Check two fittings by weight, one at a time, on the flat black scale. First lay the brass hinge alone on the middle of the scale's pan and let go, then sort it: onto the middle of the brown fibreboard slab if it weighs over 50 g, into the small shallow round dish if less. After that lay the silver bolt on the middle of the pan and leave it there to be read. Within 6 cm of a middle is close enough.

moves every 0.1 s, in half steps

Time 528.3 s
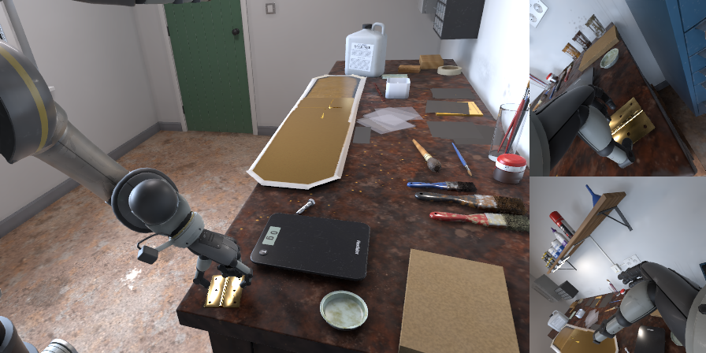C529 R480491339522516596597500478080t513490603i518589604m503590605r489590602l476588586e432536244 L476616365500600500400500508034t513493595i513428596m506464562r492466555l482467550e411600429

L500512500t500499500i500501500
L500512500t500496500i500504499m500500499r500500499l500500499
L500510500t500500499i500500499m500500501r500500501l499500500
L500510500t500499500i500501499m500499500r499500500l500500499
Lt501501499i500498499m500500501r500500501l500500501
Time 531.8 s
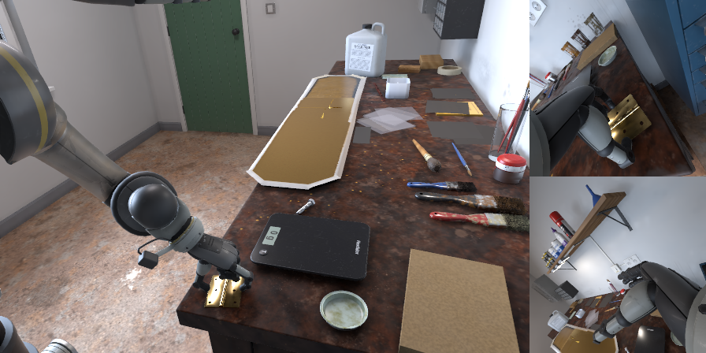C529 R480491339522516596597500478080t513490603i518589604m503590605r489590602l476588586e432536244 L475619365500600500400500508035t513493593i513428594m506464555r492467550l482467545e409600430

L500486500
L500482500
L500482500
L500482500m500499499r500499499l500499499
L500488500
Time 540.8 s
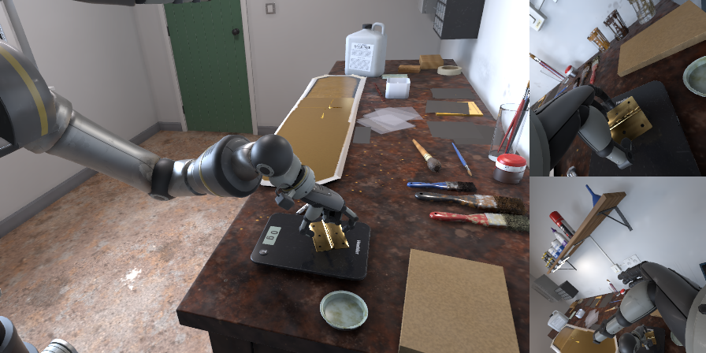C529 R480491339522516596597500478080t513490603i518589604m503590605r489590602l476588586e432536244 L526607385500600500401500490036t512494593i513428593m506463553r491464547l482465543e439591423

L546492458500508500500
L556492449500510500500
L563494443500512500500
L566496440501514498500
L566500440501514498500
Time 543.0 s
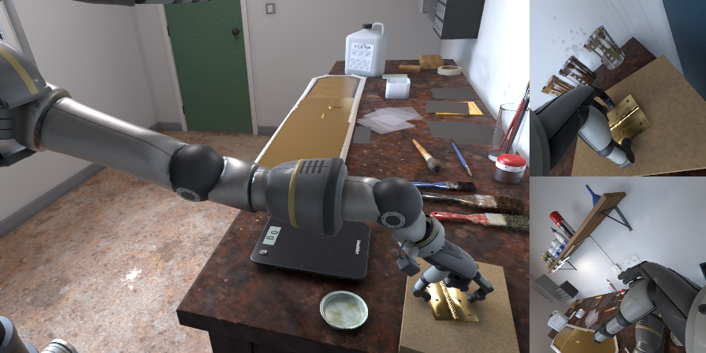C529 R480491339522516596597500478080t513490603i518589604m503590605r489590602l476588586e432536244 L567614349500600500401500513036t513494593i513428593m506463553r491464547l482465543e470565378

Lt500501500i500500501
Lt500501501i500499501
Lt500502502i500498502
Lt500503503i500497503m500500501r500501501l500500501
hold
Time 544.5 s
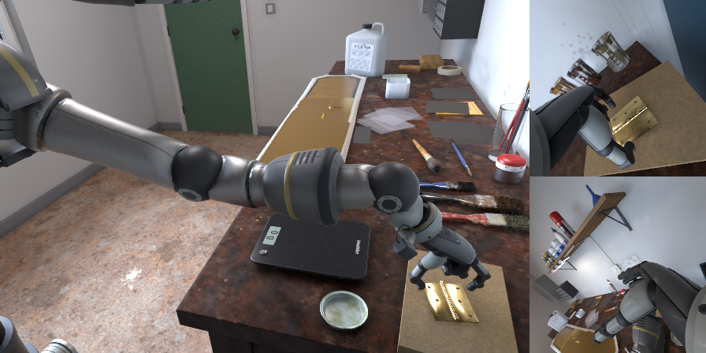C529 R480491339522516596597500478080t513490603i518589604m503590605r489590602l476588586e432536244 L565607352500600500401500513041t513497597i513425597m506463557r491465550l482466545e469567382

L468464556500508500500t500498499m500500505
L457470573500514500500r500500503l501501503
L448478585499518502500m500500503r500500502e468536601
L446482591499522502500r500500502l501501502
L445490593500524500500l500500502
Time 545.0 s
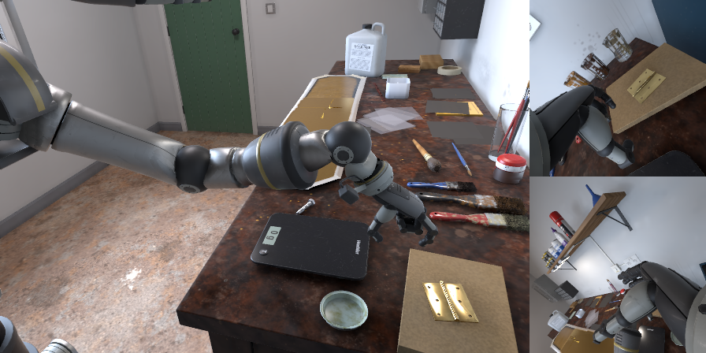C529 R480491339522516596597500478080t513490603i518589604m503590605r489590602l476588586e432536244 L552601373500600501404500528039t513496596i513426597m506463562r491466555l482467549e461577406

L445494593500526500500
L443498592499526502500
L445500593499526502500
L445504593499526502500
L445508593500524500500
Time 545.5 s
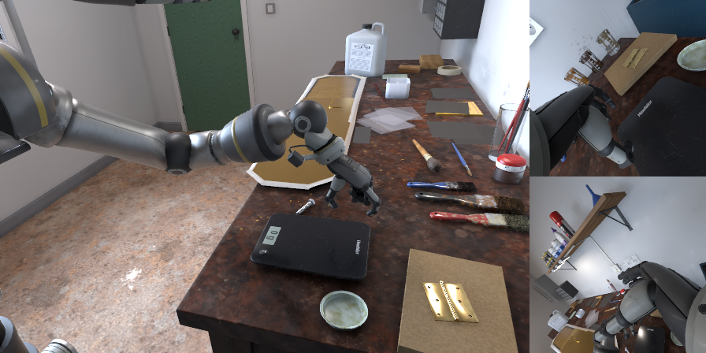C529 R480491339522516596598500478080t513490603i518589604m503590605r489590602l476588586e432536244 L537601398500600500414500550039t513496596i513426597m506463562r491466555l482467550e447578430

L445512593500524500500
L445514593499524502500
L450518586499520502500
L454520577500516500500
L464520561500512500500
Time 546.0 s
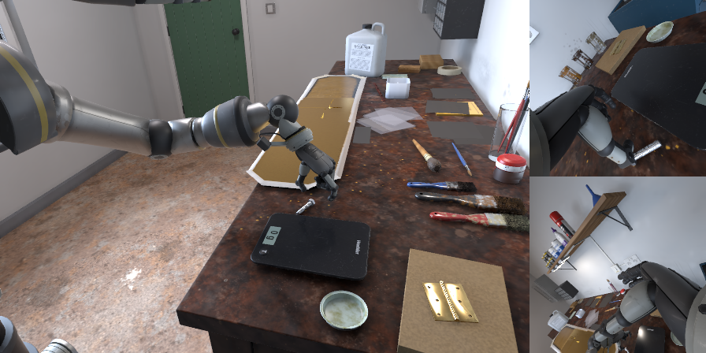C529 R480491339522516596598500478080t513490603i518589604m503590605r489590602l476588586e432536244 L524605419500600500424500565039t513496596i513426597m506463562r491466555l482467550e432575446

L474518546
L482518531499502502500
L487516523
hold
L497502503
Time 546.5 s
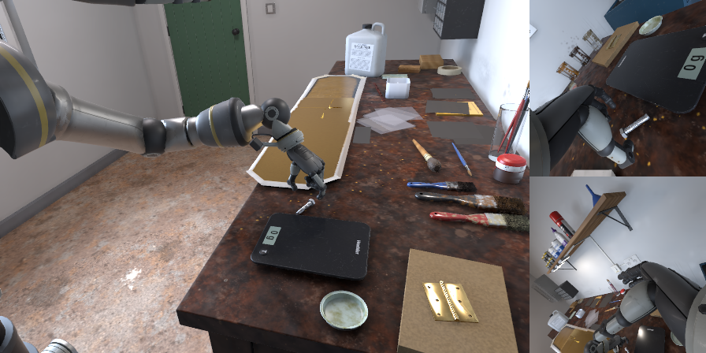C529 R480491339522516596597500478080t513490603i518589604m503590605r489590602l476588586e432536244 L519608427500600500426500567039t513496596i513426597m506463562r491466555l482467550e427575449

hold
hold
L500510500t500498498i500502498
L500522500t500495495i500505495
L500530500t500492495i500508495
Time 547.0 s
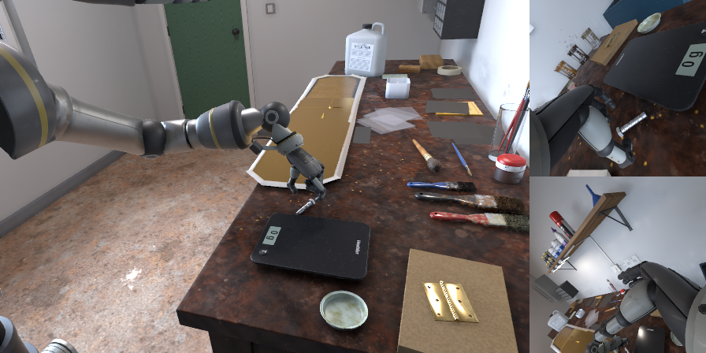C529 R480491339522516596597500478080t513490603i518589604m503590605r489590602l476588586e432536244 L519611427500600500426500567033t513492593i513429594m506463562r491466555l482467550e427576449

L500530500t501490497i501510497
L500528500t501489498i501511499
L500524500t501495499i501505499
L500518500i500505500
L500514500i500503500
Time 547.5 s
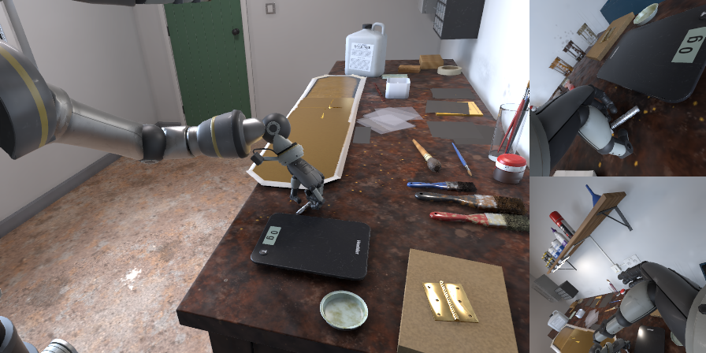C529 R480491339522516596597500478080t513490603i518589604m503590605r489590602l476588586e432536244 L519618427500600500426500567018t514483590i514440591m506463562r491466555l482467550e426579447

L500510500
L500508500t500498500
Lt499500500i500501500
Lt500497500i501504499m500500499l500500499
Li500499500m499500500l501500500
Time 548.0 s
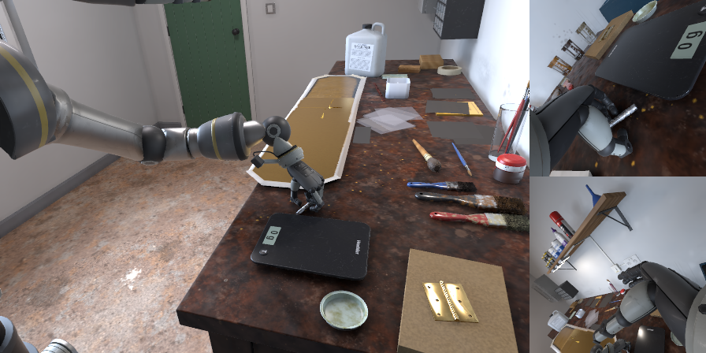C529 R480491339522516596597500478080t513490603i518589604m503590605r489590602l476588586e432536244 L519619427500600500426500567015t514481590i515444591m506463562r491466555l482467550e426579447

Li500501500
Li500501500m500500501
L500502500t500497500i500505500
Lt501495500
L500502500i501505500
L500502500i501505500
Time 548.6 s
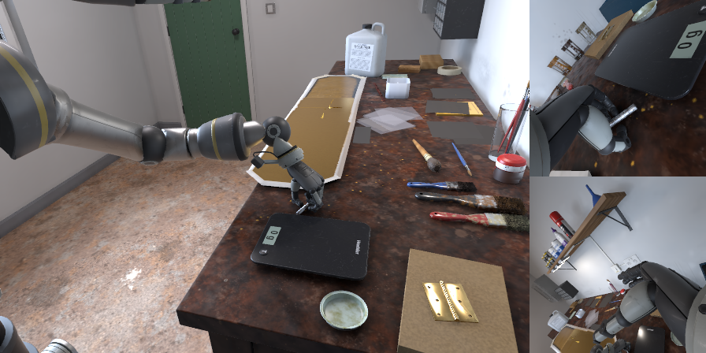C529 R480491339522516596597500478080t513490603i518589604m503590605r489590602l476588586e432536244 L519620427500600500426500567008t514476590i515448591m505463563r491466555l483467550e426579447

Lt500498500i500505500
Lt500498500i500505500
Lt500497500i500504500
Lt500497500i501504500
Lt500500499i500501500
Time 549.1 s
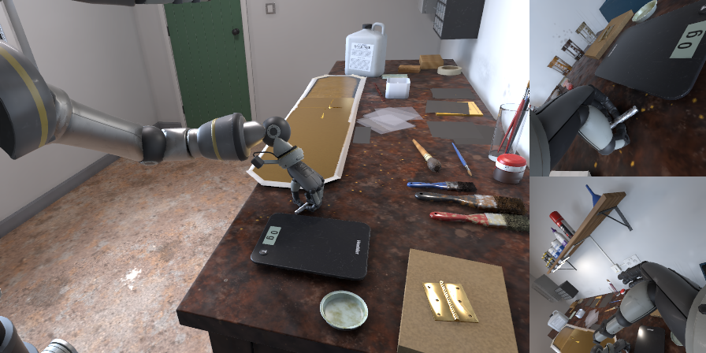C529 R480491339522516596597500478080t513490603i518589604m503590605r489590602l476588586e432536244 L519620427500600500426500567002t515473591i516454592m505463563r491466555l483467550e426579447

Lt500498498i500503498m500500498r500500499l500500499
Lt500497498i500503498m500500497r500500498l500500498
Lt501495498i501504498
Lm500500497r500500498l500500498
L500494500m500500497r500500498l501500498
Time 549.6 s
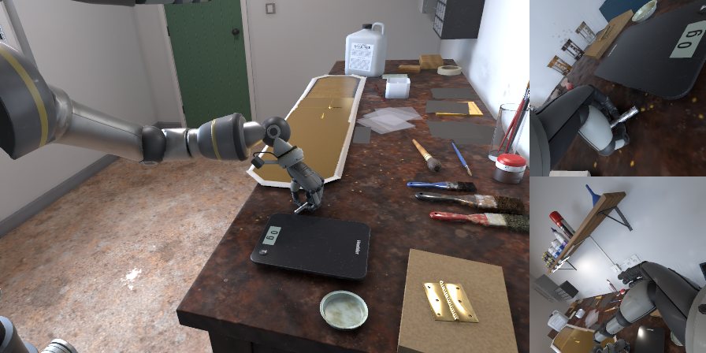C529 R480491339522516596597500478080t513490603i518589604m503590605r489590602l476588586e432536244 L519620427500600500426500567001t515473590i516454591m505463560r491466553l482467548e426579447

L500488500t500496499r500500498
L500482500m500500497r500500498l500500498
L500482500
L500480500m500500498r500500498l500500498
L500480500
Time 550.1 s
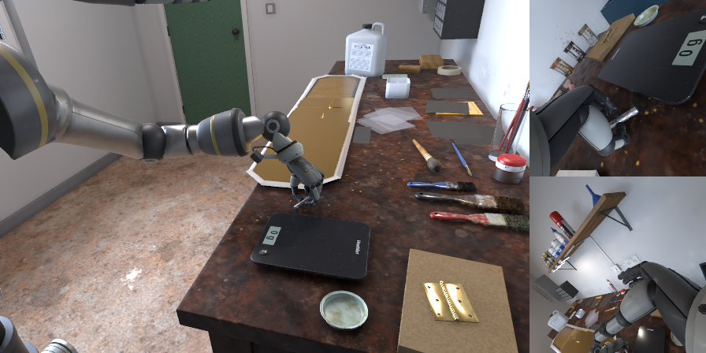C529 R480491339522516596597500478080t513490603i518589604m503590605r489590602l476588586e432536244 L519616427500600500426500567001t514472590i516454591m506463556r492466550l482467545e426578448

L500482500
L500484500
L500488500m500499499r500499499l500499499
hold
hold
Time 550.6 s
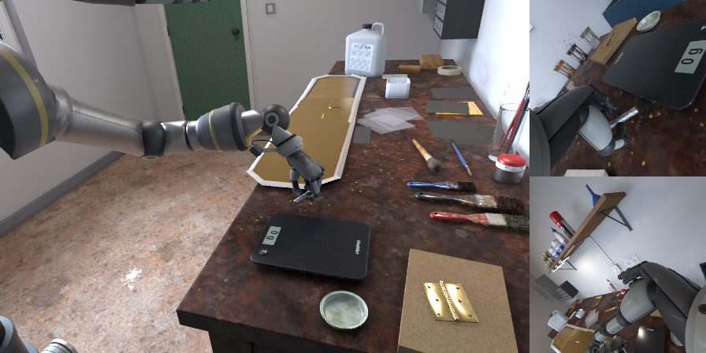C529 R480491339522516596597500478080t513490603i518589604m503590605r489590602l476588586e432536244 L519612427500600500426500567002t514472590i516454591m506462554r492465549l482466544e426577449

hold
L500492494
L502484484
L504480472500498500500
L508482458500494500500
L508484441500490500500
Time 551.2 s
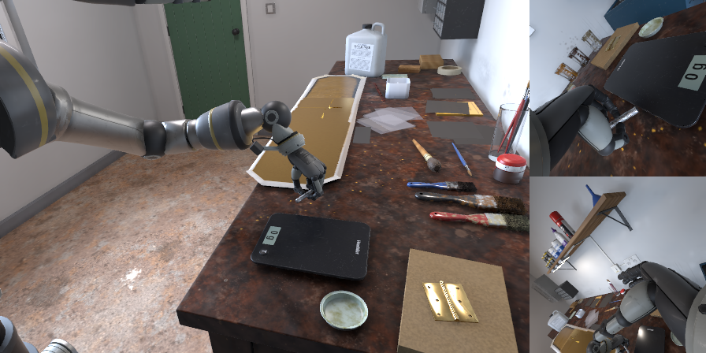C529 R480491339522516596597500478080t513490603i518589604m503590605r489590602l476588586e432536244 L520609421500600500424500565002t514472590i516454591m506462554r492465549l482466544e428576448

L508486428500488500500
L510494418500486500500
L511500416500484500500e521528461
L511508421500486500500
L510516429501490498500
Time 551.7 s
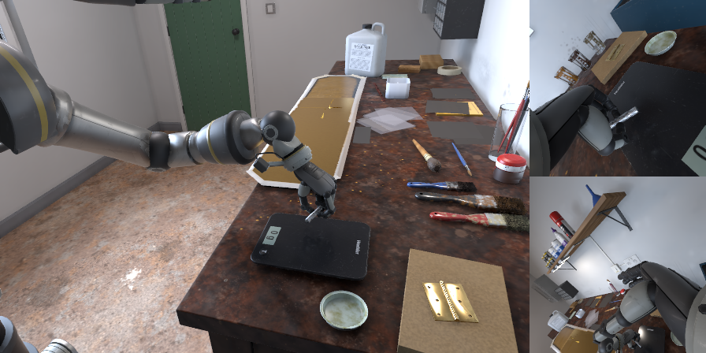C529 R480491339522516596597500478080t513490603i518589604m503590605r489590602l476588586e432536244 L523608400499600500417499555002t514472590i516454591m506462554r492465549l482466544e433582440

L505522446501494498500
L504524463498496499500
L503522480
L502520490
L500516496
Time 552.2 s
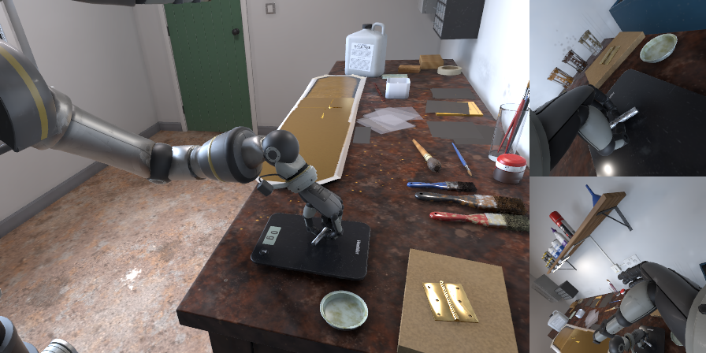C529 R480491339522516596597500478080t513490603i518589604m503590605r489590602l476588586e432536244 L524613391500600500415500552002t514472590i516454591m506462554r492465549l482466544e435586434

L499514497
hold
hold
Lt502496498r500499499l500499500
hold
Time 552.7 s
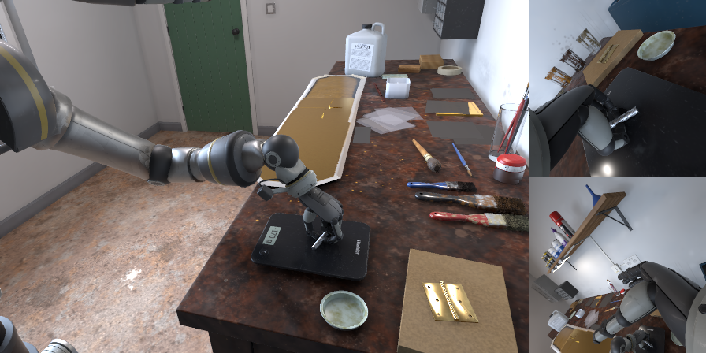C529 R480491339522516596597500478080t513490603i518589604m503590605r489590602l476588586e432536244 L524615391500600500415500552002t515472590i516454591m506462554r492465548l482466544e434587434

Lt501497499i500503499
Lt499499500i500501500r500501500l500501500
Lt499500500i500499500r500501501
Lt499501500
Lt500501500i500499500
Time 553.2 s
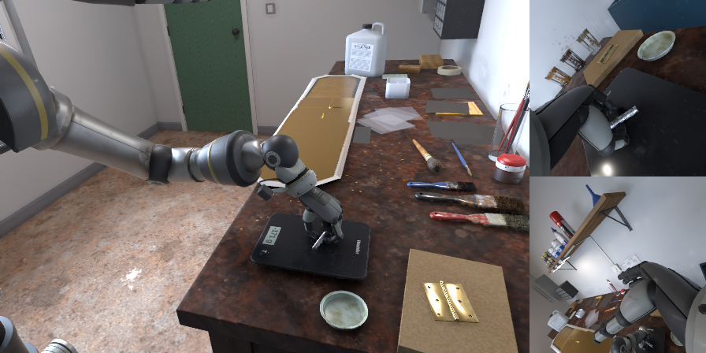C529 R480491339522516596597500478080t513490603i518589604m503590605r489590602l476588586e432536244 L524615391500600500415500552003t515473590i516453592m506462554r492465549l482466544e434587434

Lt500502500i500499500
Lt500504500i500497500
Lt499506500i499490500m500501502r500500502l501500501
Lt499508501i498488500m500501504l500500501
Lt499510501i498487500m500501506l501501504
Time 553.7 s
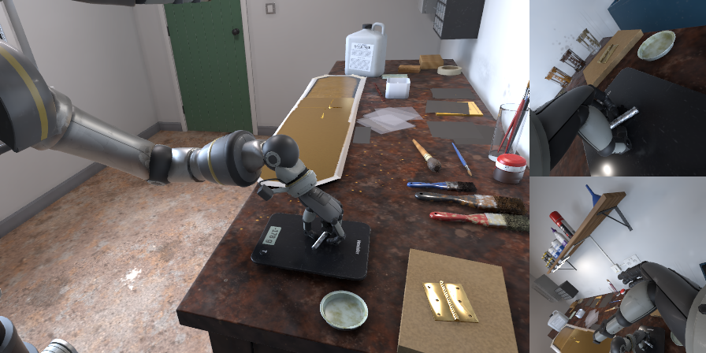C529 R480491339522516596597500478080t513490603i518589604m503590605r489590602l476588586e432536244 L524615391500600500415500552013t514480591i515445591m506463556r492465550l482466544e434587434

Lt498511501i498485500r500500502l500501503
Lt498514502i498487500m500500504
Lt499517506i499489504r500500502l500500501
Lt499521510i499490509l500500501
L499506502t499520510i500490512r500500502l500500501
